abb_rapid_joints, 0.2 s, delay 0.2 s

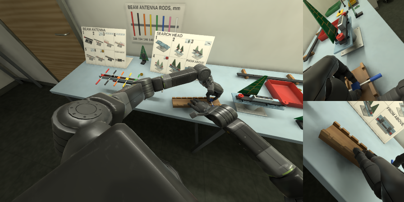R joints 61 14 -78 94 -142 63 -145, 461 89 -3, 3 2 -100, 72 70 3, 30, tips 56 104 75, 27 144 97, 4 155 100, -18 145 98, -40 123 85. L joints 60 24 -54 72 68 -58 -12, 602 75 37, 0 -13 -99, -70 71 -9, 4, tips 15 -32 124, 16 -58 125, 7 -44 63, -10 -41 57, -22 -41 52. Torso joints 297. Base. Head 45 50. Camera 63 54 541, 42 45 -79, 70 -71 -3
T_ROB_R: MoveAbsJ [60.5,14.3,-77.8,94.3,-141.9,62.6,-144.6], vmax, fine, tool0;
T_ROB_R: g_MoveTo 30.5;
T_ROB_R: Set_thumb [55.7,103.8,74.6];
T_ROB_R: Set_index [26.9,143.6,96.9];
T_ROB_R: Set_middle [4.2,155.1,99.8];
T_ROB_R: Set_ring [-17.6,145.2,97.6];
T_ROB_R: Set_little [-39.7,123.0,85.0];
T_ROB_L: MoveAbsJ [59.9,24.3,-53.6,71.6,68.4,-58.5,-11.8], vmax, fine, tool0;
T_ROB_L: g_MoveTo 3.9;
T_ROB_L: Set_thumb [15.0,-32.2,123.7];
T_ROB_L: Set_index [15.9,-58.3,125.2];
T_ROB_L: Set_middle [6.9,-43.9,63.3];
T_ROB_L: Set_ring [-9.7,-40.9,57.1];
T_ROB_L: Set_little [-21.7,-41.0,51.5];
Set_torso [297.3];
Set_base [0.0,0.0,0.0];
Set_head [44.7,50.4];

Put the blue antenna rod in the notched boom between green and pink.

T_ROB_R: MoveAbsJ [61.3,12.6,-78.8,90.5,-137.4,65.3,-146.7], vmax, fine, tool0;
T_ROB_R: g_MoveTo 15.2;
T_ROB_R: Set_thumb [56.0,103.6,74.5];
T_ROB_R: Set_index [26.4,143.4,97.1];
T_ROB_R: Set_middle [6.2,124.0,123.9];
T_ROB_R: Set_ring [-17.6,143.1,99.2];
T_ROB_R: Set_little [-39.9,123.3,84.7];
T_ROB_L: MoveAbsJ [60.5,25.3,-55.7,77.1,61.8,-58.7,-6.8], vmax, fine, tool0;
T_ROB_L: g_MoveTo 0.0;
T_ROB_L: Set_thumb [20.1,-70.1,104.8];
T_ROB_L: Set_index [23.7,-22.0,103.3];
T_ROB_L: Set_middle [6.9,-44.8,62.7];
T_ROB_L: Set_ring [-10.7,-43.6,55.5];
T_ROB_L: Set_little [-21.5,-41.4,51.1];
Set_base [-0.1,0.0,0.0];
